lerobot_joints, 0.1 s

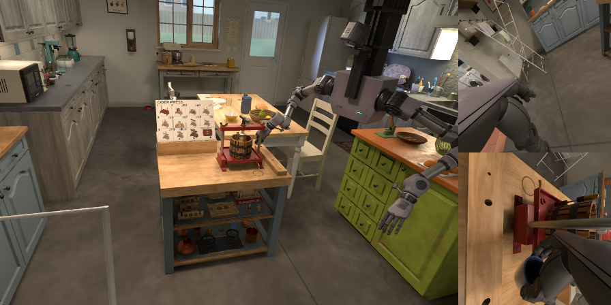R joints -48 60 123 2 -60 20, 260 -520 869, -18 -62 -76, 90 20 -38, 50, tips 15 13 124, 23 77 125, 5 78 125, -12 42 56, -28 40 52. L joints -48 67 111 12 -24 56, 331 482 852, 0 0 -100, -100 0 0, 96, tips 15 12 123, 26 -105 124, 5 -106 125, -16 -106 122, -40 -102 103. Torso joints 506. Base. Camera 1565 841 1653, -54 -72 -43, -82 57 7
{"right_j1.pos": -48.3, "right_j2.pos": 59.5, "right_j3.pos": 122.7, "right_j4.pos": 2.1, "right_j5.pos": -60.0, "right_j6.pos": 19.6, "right_grip.pos": 52, "right_thumb_x.pos": 15.4, "right_thumb_y.pos": 12.7, "right_thumb_z.pos": 124.3, "right_index_x.pos": 23.2, "right_index_y.pos": 76.8, "right_index_z.pos": 125.2, "right_middle_x.pos": 5.0, "right_middle_y.pos": 77.9, "right_middle_z.pos": 125.4, "right_ring_x.pos": -11.7, "right_ring_y.pos": 42.0, "right_ring_z.pos": 56.0, "right_little_x.pos": -27.6, "right_little_y.pos": 39.7, "right_little_z.pos": 51.6, "left_j1.pos": -48.0, "left_j2.pos": 67.1, "left_j3.pos": 111.3, "left_j4.pos": 11.7, "left_j5.pos": -23.7, "left_j6.pos": 56.3, "left_grip.pos": 100, "left_thumb_x.pos": 15.0, "left_thumb_y.pos": 12.0, "left_thumb_z.pos": 123.1, "left_index_x.pos": 25.9, "left_index_y.pos": -105.4, "left_index_z.pos": 124.4, "left_middle_x.pos": 5.0, "left_middle_y.pos": -106.2, "left_middle_z.pos": 125.3, "left_ring_x.pos": -16.1, "left_ring_y.pos": -106.3, "left_ring_z.pos": 121.7, "left_little_x.pos": -39.7, "left_little_y.pos": -102.0, "left_little_z.pos": 103.2, "t1.pos": 505.7, "forward.pos": 0.0, "left.pos": 0.0, "turn_left.pos": 0.0}

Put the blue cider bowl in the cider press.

{"right_j1.pos": -47.6, "right_j2.pos": 50.5, "right_j3.pos": 127.6, "right_j4.pos": 2.2, "right_j5.pos": -60.7, "right_j6.pos": 10.7, "right_grip.pos": 37, "right_thumb_x.pos": 17.1, "right_thumb_y.pos": 35.3, "right_thumb_z.pos": 120.4, "right_index_x.pos": 22.2, "right_index_y.pos": 64.9, "right_index_z.pos": 123.3, "right_middle_x.pos": 5.0, "right_middle_y.pos": 66.1, "right_middle_z.pos": 122.5, "right_ring_x.pos": -11.5, "right_ring_y.pos": 41.2, "right_ring_z.pos": 56.4, "right_little_x.pos": -27.3, "right_little_y.pos": 39.3, "right_little_z.pos": 51.8, "left_j1.pos": -47.9, "left_j2.pos": 67.1, "left_j3.pos": 111.3, "left_j4.pos": 11.8, "left_j5.pos": -23.7, "left_j6.pos": 56.2, "left_grip.pos": 100, "left_thumb_x.pos": 15.0, "left_thumb_y.pos": 11.9, "left_thumb_z.pos": 123.1, "left_index_x.pos": 25.9, "left_index_y.pos": -105.4, "left_index_z.pos": 124.4, "left_middle_x.pos": 5.0, "left_middle_y.pos": -106.2, "left_middle_z.pos": 125.3, "left_ring_x.pos": -16.1, "left_ring_y.pos": -106.3, "left_ring_z.pos": 121.7, "left_little_x.pos": -39.7, "left_little_y.pos": -102.0, "left_little_z.pos": 103.2, "t1.pos": 505.6, "forward.pos": 0.1, "left.pos": 0.0, "turn_left.pos": 0.0}
